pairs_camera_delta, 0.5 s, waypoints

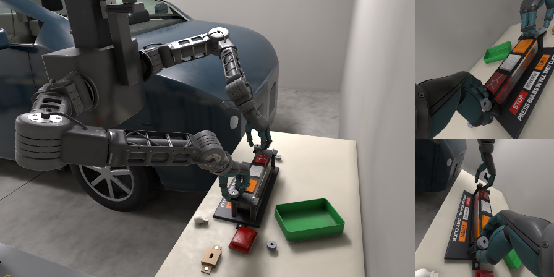R 76 162 901, 7 90 44, 71 -35 61, 34, tips 15 22 124, 23 71 125, 6 72 125, -10 40 66. L 186 27 1149, 5 89 46, -70 -29 65, 34, tips 15 -22 124, 24 -72 126, 6 -71 125, -10 -40 66. Base. Camera 1517, -6 -89 -45

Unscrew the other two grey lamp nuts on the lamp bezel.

R: position x=+0 y=-2 z=+1 rotation rx=+2.7 ry=+30.8 rz=+15.5 grip=+1 thumb thumb_x=+0 thumb_y=+0 thumb_z=+0 middle middle_x=+0 middle_y=+0 middle_z=+0 ring ring_x=+0 ring_y=+1 ring_z=+0 | L: position x=+2 y=+0 z=-1 rotation rx=+1.6 ry=+31.5 rz=+16.1 grip=+1 thumb thumb_x=+0 thumb_y=+0 thumb_z=+0 index index_x=+0 index_y=-1 index_z=+0 middle middle_x=+0 middle_y=+0 middle_z=+0 ring ring_x=+0 ring_y=+0 ring_z=+0 | base forward=+0 left=+0 turn_left=+0.0
